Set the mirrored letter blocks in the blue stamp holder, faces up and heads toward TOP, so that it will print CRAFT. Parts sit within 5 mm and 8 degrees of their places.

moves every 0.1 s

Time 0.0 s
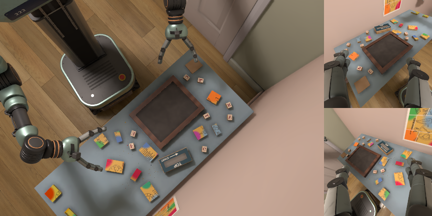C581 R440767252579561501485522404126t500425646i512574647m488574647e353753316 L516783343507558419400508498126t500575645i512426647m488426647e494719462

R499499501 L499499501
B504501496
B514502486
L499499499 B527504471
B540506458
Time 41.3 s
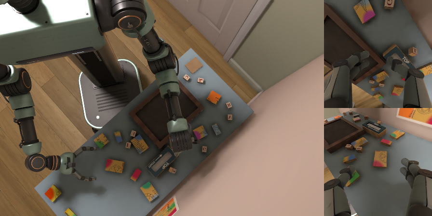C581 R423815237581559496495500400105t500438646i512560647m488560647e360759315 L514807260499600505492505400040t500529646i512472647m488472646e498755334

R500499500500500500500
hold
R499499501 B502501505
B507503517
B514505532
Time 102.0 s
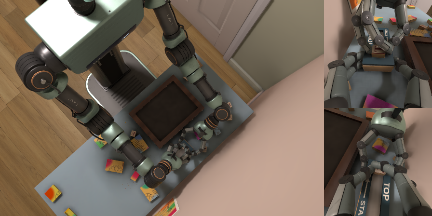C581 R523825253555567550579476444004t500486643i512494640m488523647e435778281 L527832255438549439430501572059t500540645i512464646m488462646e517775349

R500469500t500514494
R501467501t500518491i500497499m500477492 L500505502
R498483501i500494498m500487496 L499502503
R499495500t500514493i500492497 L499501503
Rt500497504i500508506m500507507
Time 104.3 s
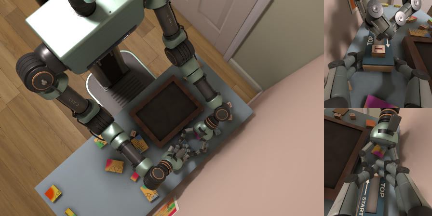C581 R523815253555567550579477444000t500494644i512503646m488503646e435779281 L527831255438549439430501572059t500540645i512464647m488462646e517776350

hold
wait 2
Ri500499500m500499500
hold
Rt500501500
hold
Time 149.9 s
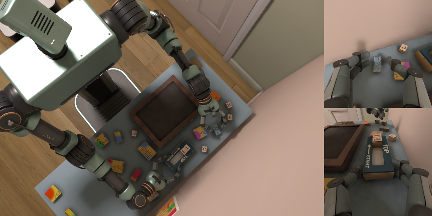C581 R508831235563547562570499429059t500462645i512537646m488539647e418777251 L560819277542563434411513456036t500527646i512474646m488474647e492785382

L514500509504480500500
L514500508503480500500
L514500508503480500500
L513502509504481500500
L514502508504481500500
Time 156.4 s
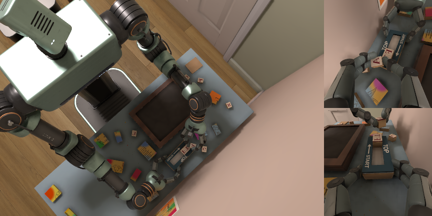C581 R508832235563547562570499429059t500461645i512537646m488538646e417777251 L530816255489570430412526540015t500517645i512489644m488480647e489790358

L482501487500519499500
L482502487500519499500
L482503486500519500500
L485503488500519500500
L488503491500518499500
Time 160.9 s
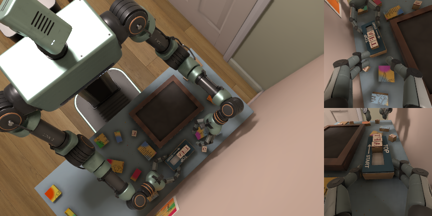C581 R508832235563547562570499429059t500461645i512537647m488539646e417777251 L539815267451577459461523589036t500527646i512474646m488474647e514780348

L538503538503507497500
L536504536503506497500
L536505537503506497500
L537505537503507496500
L537506537503507496500
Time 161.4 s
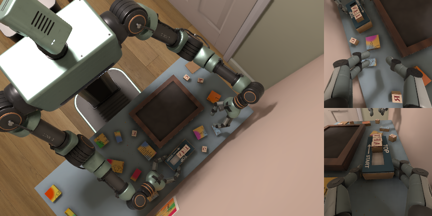C581 R508832235563547562570499429059t500461645i512537647m488539646e417777251 L560818287450581469474520594036t500527646i512474646m488474647e526771353

L536507536503506496500
L532507532503506496500
L525507526502506496500
L517505518502505497500
L511504512502504497500
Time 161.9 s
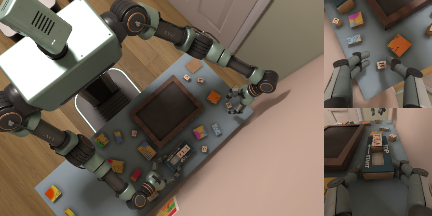C581 R508832235563547562570499429059t500461645i512537647m488539646e417777251 L576822302452585477485518597036t500527646i512474646m488474647e534763351

L504501505
L500500502
hold
hold
hold
hold
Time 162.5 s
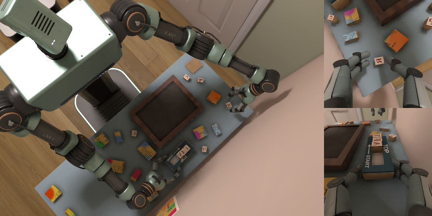C581 R508832235563547562570499429059t500461645i512537647m488539646e417777251 L578823304453586479487517598036t500527646i512474646m488474647e534762351

L498498499
hold
hold
hold
L498505500500501500500
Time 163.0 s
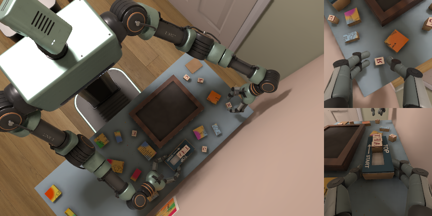C581 R508832235563547562570499429059t500461645i512537647m488539646e417777251 L578823303453586479487517598036t500527646i512474646m488474647e534763351

L497512500
L498515499
L499515500t500495500i500504500m500505500
L499512500t500489500i500511500m500512500
L498507500t500496499i500502500m500503499
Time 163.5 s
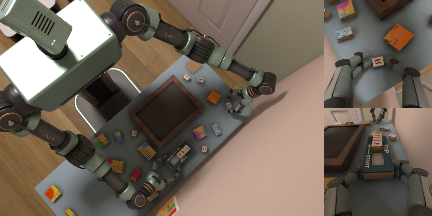C581 R508832235563547562570499429059t500461645i512537647m488539646e417777251 L578831303453586479488517598023t500520646i512480647m488480647e534762347

L498502500t500497500i500502500m500503500
Lt500498500i500501500m500502500
Lt500494499i500505499m500506499
Lt500490497i500508498m500508498
Lt500489496i500508498m500510497
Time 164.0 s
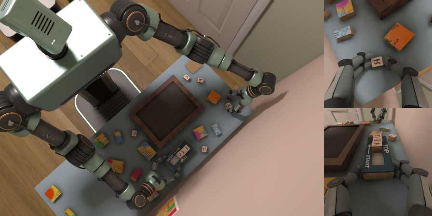C581 R508832235563547562570499429059t500461645i512537647m488539646e417777251 L578832303453586479488517598018t500517645i512485645m488480647e534762347

hold
L499495500i500504499m500512496
L499490500t500491497m500513496
L498483500
L498478500
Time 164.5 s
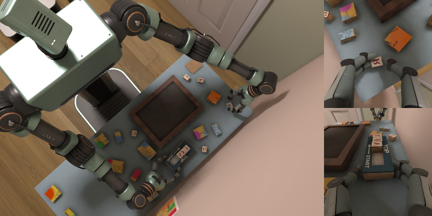C581 R508832235563547562570499429059t500461645i512537647m488539646e417777251 L578827303453586479488517598015t500516645i512490644m488480647e534763348

L499477501
L499479501
L498487500
hold
hold
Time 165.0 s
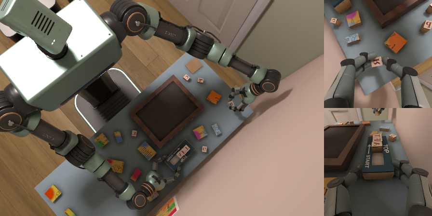C581 R508832235563547562570499429059t500461645i512537647m488539646e417777251 L578820303453586479488517598015t500516645i512490644m488480647e534763352

hold
L492495494499499500500
L485492487499497500500
L477490480500495500500
L471490474500495500500
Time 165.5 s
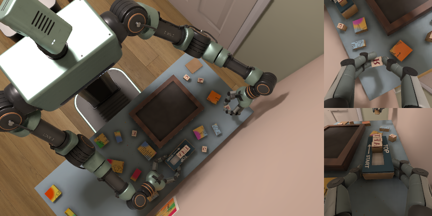C581 R508832235563547562570499429059t500461645i512537647m488538646e417777251 L571817297454586476483518597015t500516645i512490644m488480647e531766354

L465491468499494500500
L462493465499494500500
L462494464499494500500
L462495464499494500500
L463496465500494500500
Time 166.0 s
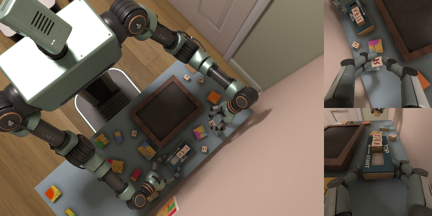C581 R508832235563547562570499429059t500461645i512537647m488538646e417777251 L551815279458586471473519594015t500516645i512490644m488480647e521775352

L462497464500494500500
L463498465499494500500
L463499465499494500500
L462500465499495500500
L462501465499495500500
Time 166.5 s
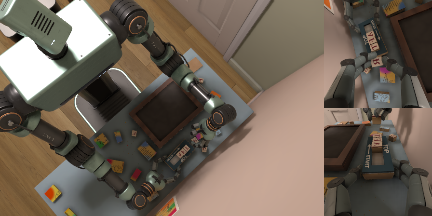C581 R508832235563547562570499429059t500461645i512537647m488539646e417777251 L532815260461585466463520591015t500516645i512490644m488480647e506783340

L462502465499494500500
L463503466499494500500
L467504470500494499500
L473505475500494499500
L481504482499495500500
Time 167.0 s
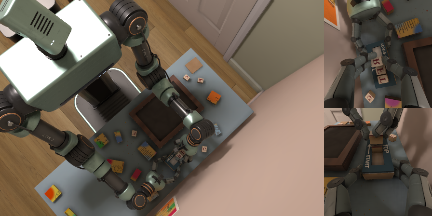C581 R508832235563547562570499429059t500461645i512537647m488539646e417777251 L515817244466585461453521586015t500516645i512490644m488480647e487786328

L488503489499496500500
L494501496
hold
hold
hold
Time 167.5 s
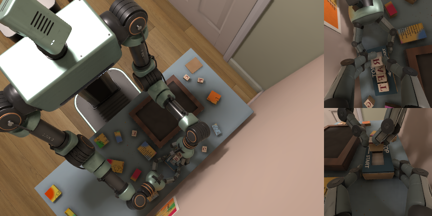C581 R508832235563547562570499429059t500461645i512537647m488539646e417777251 L513818242467585460451521585015t500516645i512490644m488480647e483786326

hold
L500500501
L501500501
hold
hold
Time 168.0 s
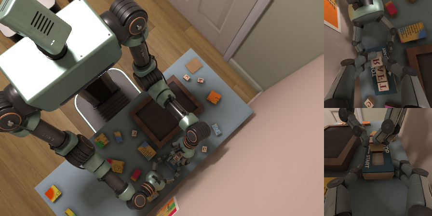C581 R508832235563547562570499429059t500461645i512537647m488539646e417777251 L513818242467585460451521585015t500516645i512490644m488480647e484786326

hold
L500503501
L500505501
L500506501t500492497m500514495
L500506500
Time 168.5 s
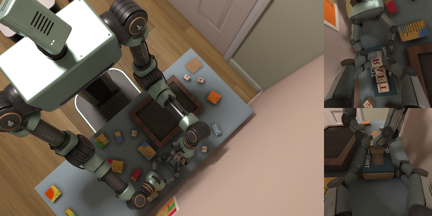C581 R508832235563547562570499429059t500461645i512537647m488539646e417777251 L513820242467585460451521585015t500516645i512490644m488480647e484786327

L499506501
L499505501
L500504501
L501504501
L501502502
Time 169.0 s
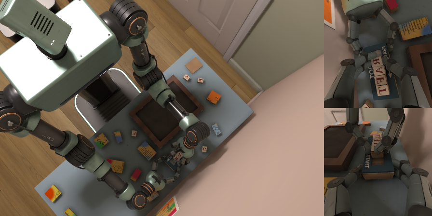C581 R508832235563547562570499429059t500461645i512537647m488539646e417777251 L513823242466585460451521585015t500516645i512490644m488480647e484786327

L501501502
L501500502
hold
L500500501
hold
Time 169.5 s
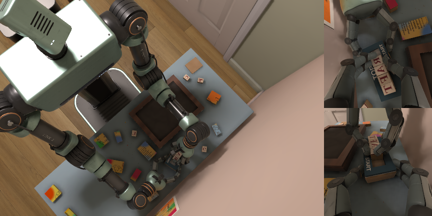C581 R508831236563546563571499430060t500463645i512538647m488542647e418776251 L513824242466585460451521585015t500518645i512490644m488481647e484786328

Ri500479496m500476496 Lt500488496m500510497
hold
L499499500500500500500t500489496m500511497
Lm500512496
hold
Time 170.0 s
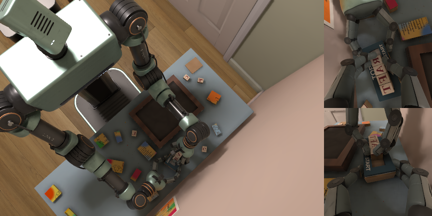C581 R508831235563547562570499429060t500462645i512538647m488541646e418777251 L513824242466585460451520585015t500516645i512490644m488479647e484786328

hold
hold
hold
hold
hold
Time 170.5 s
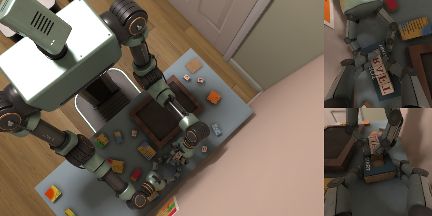C581 R508831235563547562570499429060t500462645i512538647m488541646e417777252 L513824242466585460451521585015t500516645i512490644m488479647e484786327

Lt500492497
Lt500496499m500506499
Lt500501500m500499500
Lt500502500i500498500m500498500
Lt500503499i500497500m500497499
